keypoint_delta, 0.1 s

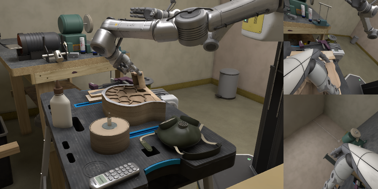R 1 54 1388, -50 -1 -86, -86 -11 50, 104, tips 9 -10 133, 25 112 135, 7 113 135, -11 113 131. L -24 299 1065, 75 66 8, 33 -27 -91, 58, tips 10 0 135, 16 -100 136, 7 -49 67, -11 -46 60. Camera 458, 0 36 93, 100 0 0

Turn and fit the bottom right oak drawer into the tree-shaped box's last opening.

R500500500500500500500500500 L502502498491508516500497489t499485501i501515501m500500500r500500500
